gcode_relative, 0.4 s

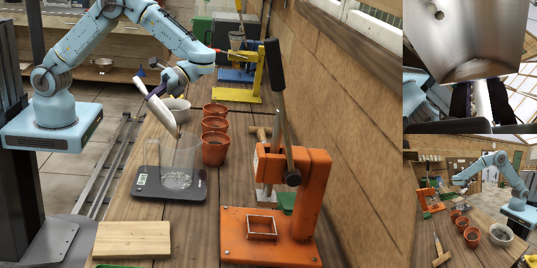R 470 -298 261, -70 -50 -51, 8 -76 64, 17. Camera 628 -1308 668, 0 89 -45, 100 4 7

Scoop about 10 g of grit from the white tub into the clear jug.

G91 G1 X-1.0 Y-1.6 Z-0.2 A-5.1 B3.6 C4.5 S0.0
